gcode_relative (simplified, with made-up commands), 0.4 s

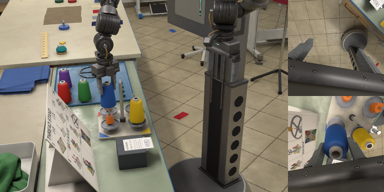R 579 17 221, 0 0 -100, -99 -12 0, 55. L 367 478 412, 0 0 -100, 0 -100 0, 110. Base. Camera 1231 1393 984, -46 -76 -47, -85 53 -3

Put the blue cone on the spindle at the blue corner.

T1 G91 G1 X0.3 Y1.2 Z-20.0 A0.0 B0.0 C0.0 S45.5
